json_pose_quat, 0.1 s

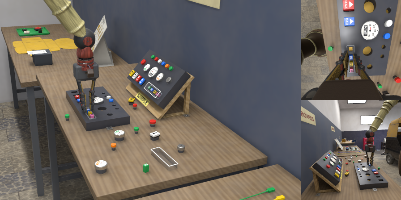R 559 -146 923, 0 0 -100, 94 -34 0, 18. Camera -248 -1361 1545, 64 67 -38, 73 -68 2
{"arm": {"position": [0.559, -0.146, 0.923], "rotation": [0.001, 0.817, 0.576, 0.001], "gripper": 0.018}}

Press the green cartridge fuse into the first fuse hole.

{}
